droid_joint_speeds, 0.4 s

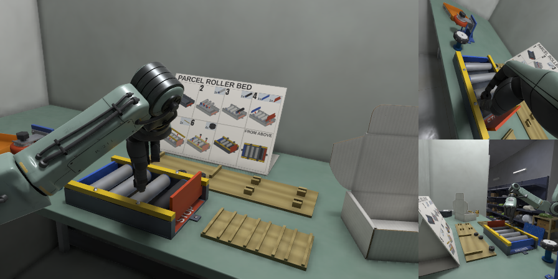R joints 26 8 112 37 -105 -60, 516 -78 931, 1 0 -100, 67 74 1, 11, tips 20 35 148, 21 76 150, 8 54 76, -13 52 67. Torso joints 703. Camera 15 -529 1283, 81 46 -35, 51 -86 6

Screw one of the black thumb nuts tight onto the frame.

[0.06, -0.07, -0.02, 0.01, 0.03, -0.10, 1.00, 0.000, 0.000, 0.000, 0.000, 0.000, 0.000, 0.000, 0.000, 0.000, 0.000, 0.000, 0.000, 0.000]
